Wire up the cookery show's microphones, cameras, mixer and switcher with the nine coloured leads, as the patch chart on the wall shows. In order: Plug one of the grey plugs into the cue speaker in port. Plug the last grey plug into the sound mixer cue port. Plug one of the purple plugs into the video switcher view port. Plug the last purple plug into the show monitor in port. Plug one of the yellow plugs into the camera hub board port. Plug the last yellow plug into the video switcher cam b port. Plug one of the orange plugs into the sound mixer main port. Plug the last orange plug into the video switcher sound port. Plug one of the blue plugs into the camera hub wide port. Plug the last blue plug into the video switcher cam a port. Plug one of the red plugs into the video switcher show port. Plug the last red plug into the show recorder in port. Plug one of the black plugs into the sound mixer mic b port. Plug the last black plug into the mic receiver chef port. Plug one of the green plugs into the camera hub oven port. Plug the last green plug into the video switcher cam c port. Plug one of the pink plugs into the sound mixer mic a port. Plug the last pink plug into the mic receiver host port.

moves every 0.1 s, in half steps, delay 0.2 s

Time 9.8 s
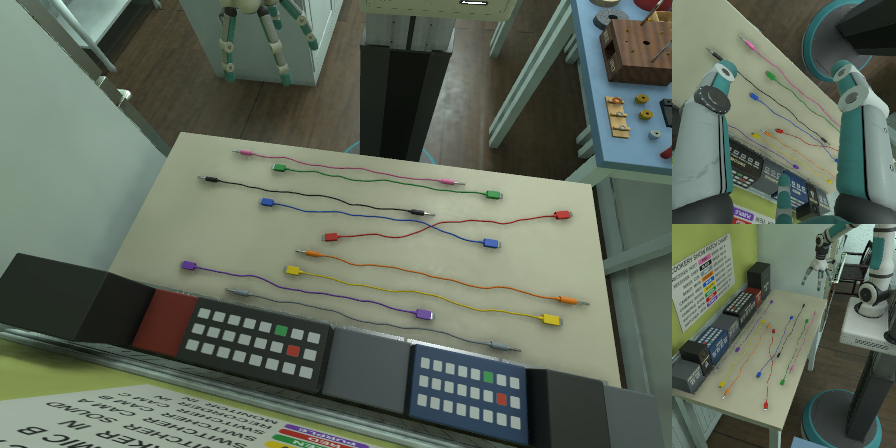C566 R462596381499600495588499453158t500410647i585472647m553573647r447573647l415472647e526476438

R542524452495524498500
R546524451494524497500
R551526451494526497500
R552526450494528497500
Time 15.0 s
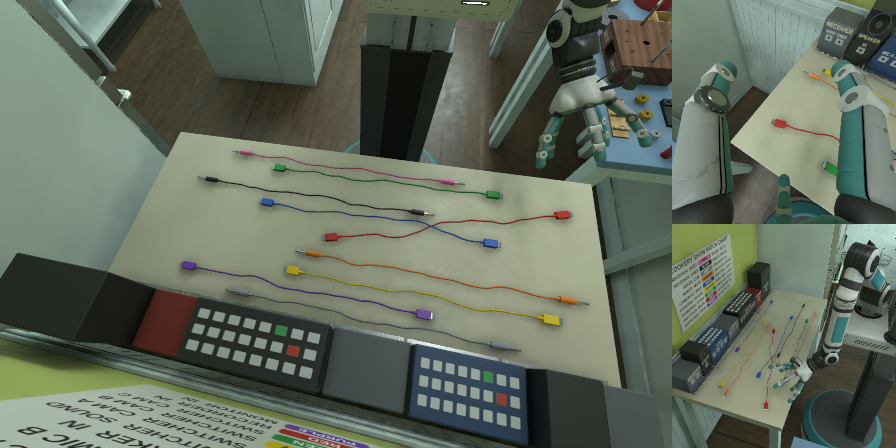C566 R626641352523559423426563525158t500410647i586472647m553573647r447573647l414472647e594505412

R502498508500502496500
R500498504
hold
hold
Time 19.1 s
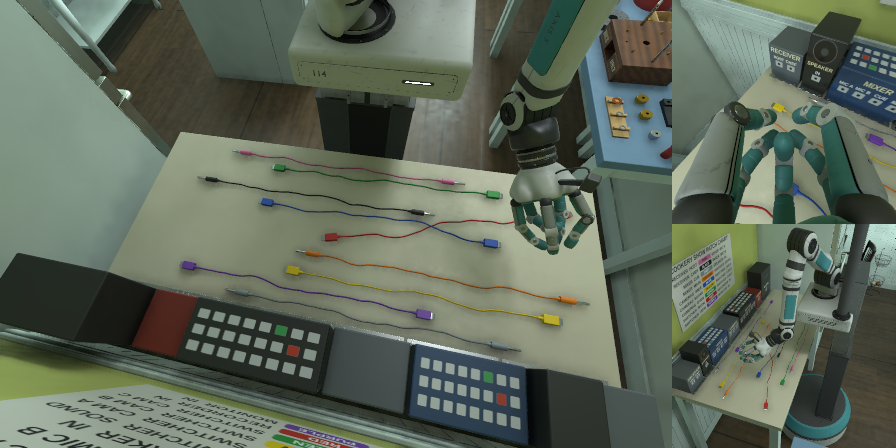C566 R591641296525558422430566526025t500472646i528491647m507510647r512483605l488496647e558505356

Rr500500494 B513496500
Rr500500495
Rr500501495
Rr500501496
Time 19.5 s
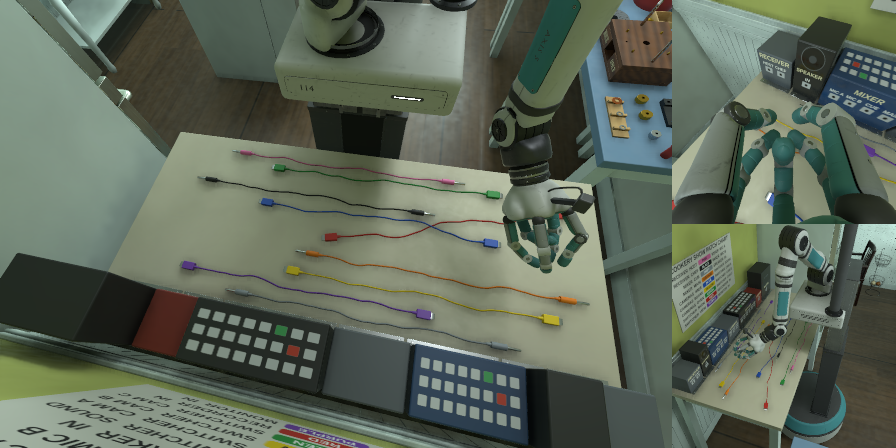C566 R588641291525558422429566526026t500472646i528491647m507510647r513482597l488496647e555505350

hold
hold
hold
hold
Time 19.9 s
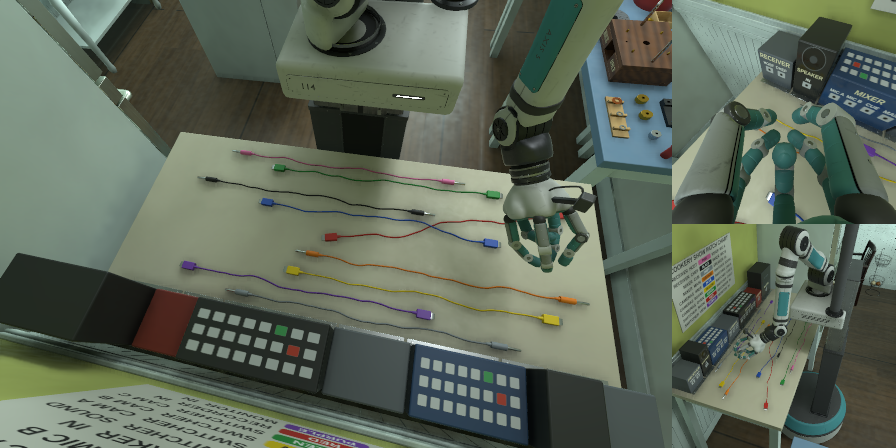C566 R588641291525558422429566526025t500472646i528491647m507510647r513483593l488496647e555505350

hold
R490504494500496500500
R479512486500490500500
R464522476500480500500
R453530464499472498500
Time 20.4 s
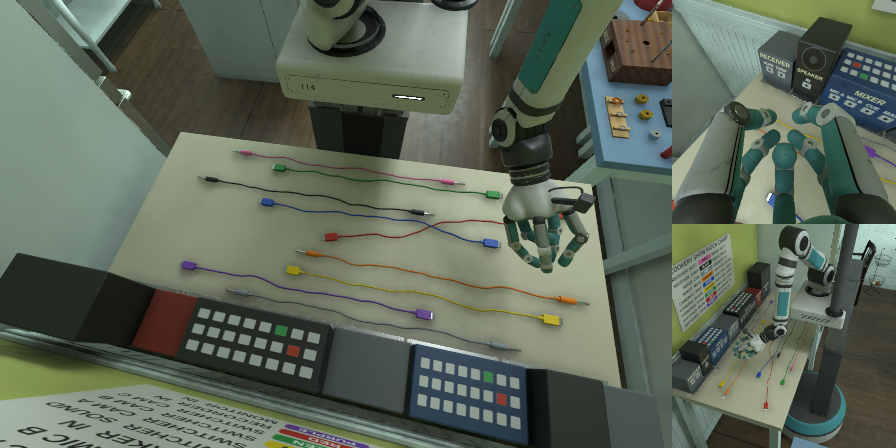C566 R587642290526558423429566525025t500472646i528491647m507510647r513483593l488496647e554506348

R442538457499466498500
R436544453502464499500
R434546454502462499500
R436544453499460498500
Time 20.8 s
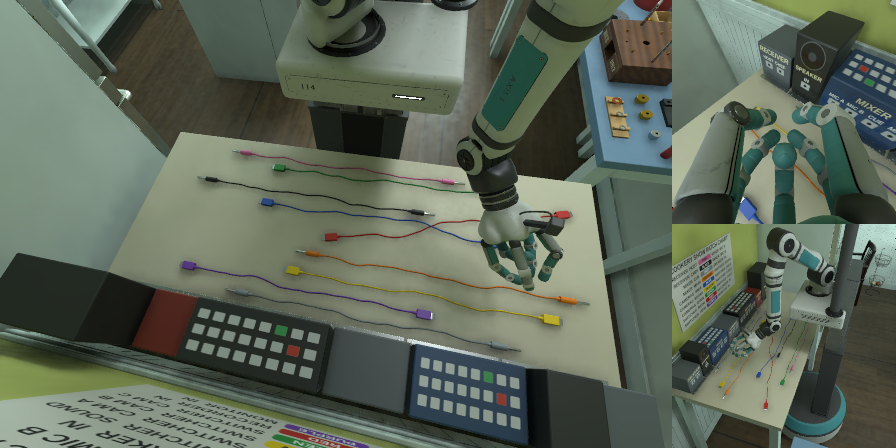C566 R577649282542557430425566509025t500472646i528491647m507510647r513483593l488496647e544513329

R435542451499460498500
R435542451500462500500
R444544456500466500500
R458546461500472500500
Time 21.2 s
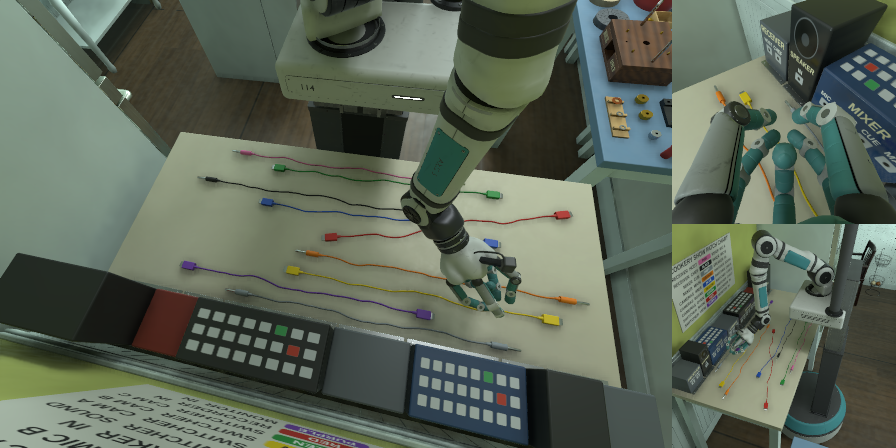C566 R564659272560557445426566488025t500472646i528491647m507510647r513483593l488496647e522523310

R479546470500480500500
R496544480500488500500
R505536488
R508524493
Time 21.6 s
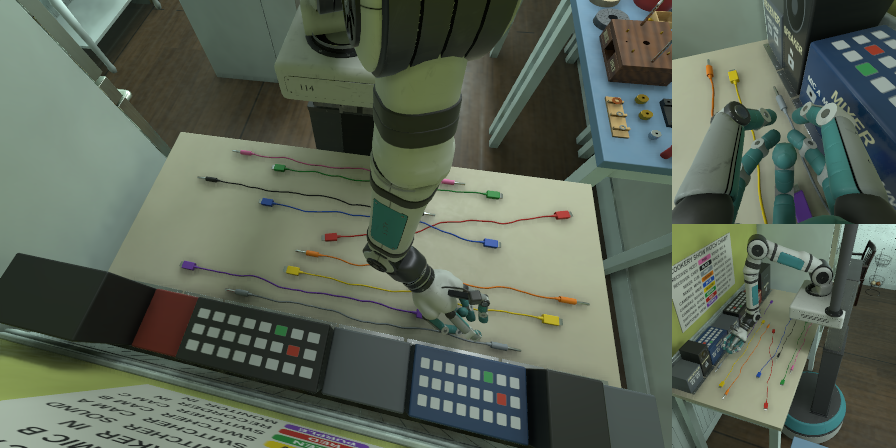C566 R557670265569557457429566475025t500472646i528491647m507510647r513483593l488496647e512534303

R505510497
R500502500
hold
hold
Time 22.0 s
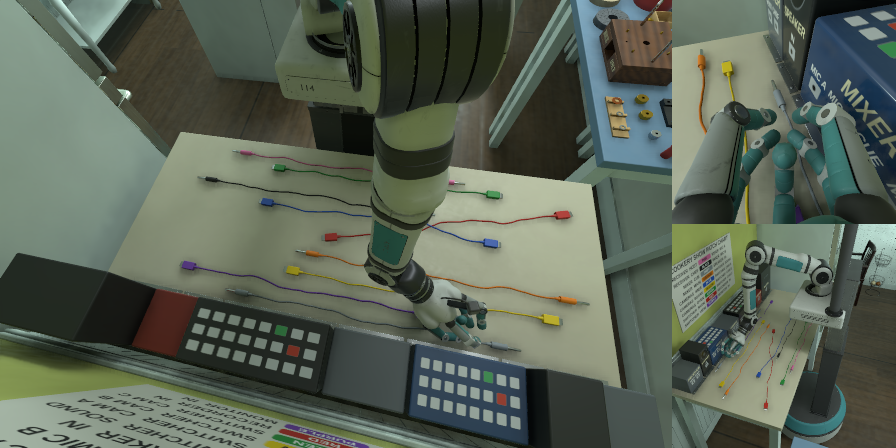C566 R559674263570558457430566474025t500472646i528491647m507510647r513483593l488496647e513537302

hold
hold
hold
R500498504
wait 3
R507498496
R518498490
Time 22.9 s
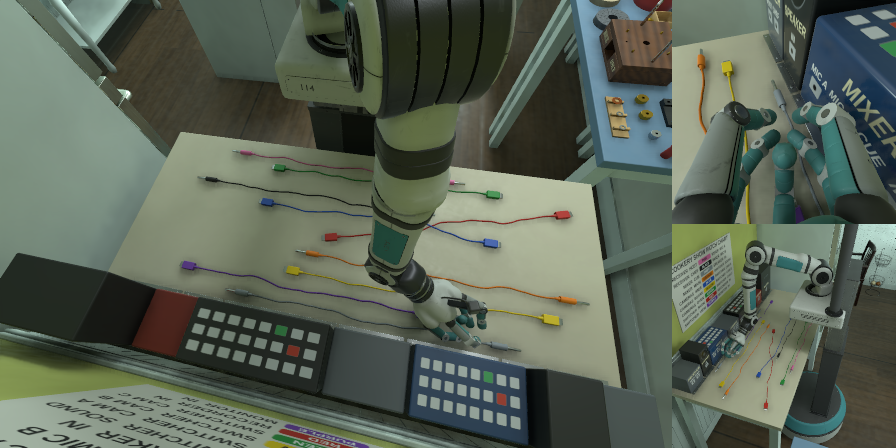C566 R559674263570558457430566474025t500472646i528491647m507510647r513483593l488496647e513537302

R533502484500502500500
R540506478
R539516479499502498500
R532522483
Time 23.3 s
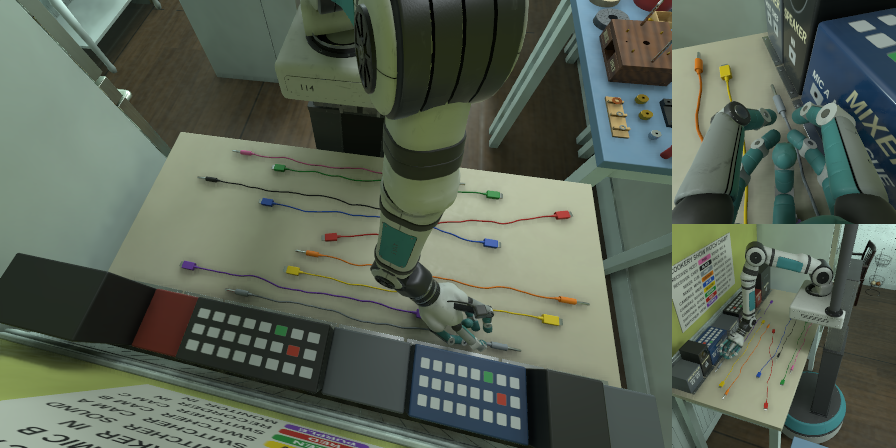C566 R564675260569558457429566475025t500472646i528491647m507510647r513483593l488496647e518539303

R519524489500502500500
R507522496
R501514502
R501508502
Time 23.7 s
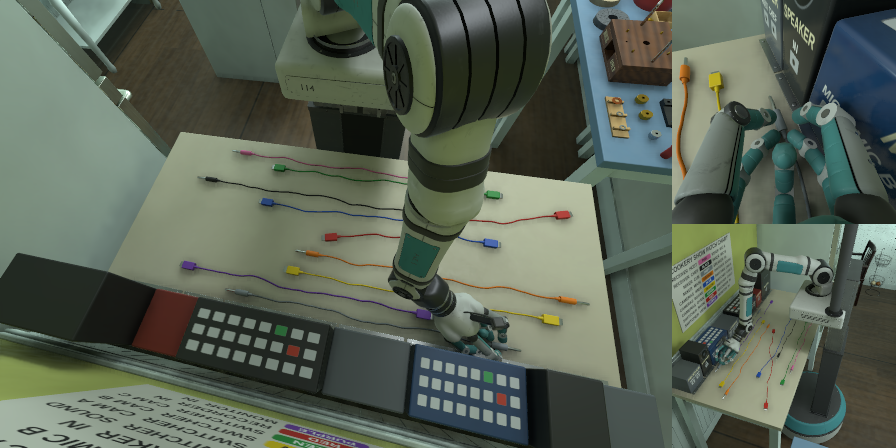C566 R570680256569557456429566476025t500472646i528491647m507510646r513483593l488496646e521544302

Rm497505502l497504502
Rm496508503l494507503
Rm495511503r499500500l492509503
Rm496513504l490509503
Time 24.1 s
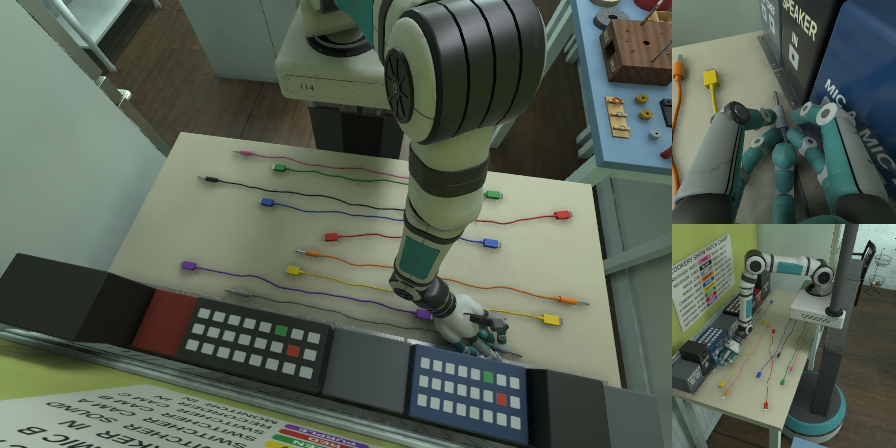C566 R570681256569557456429566476024t500472646i528491647m508506645r513483593l491494646e522545302

Rm497515504l489508503
R499502503
R497494504
R498484505
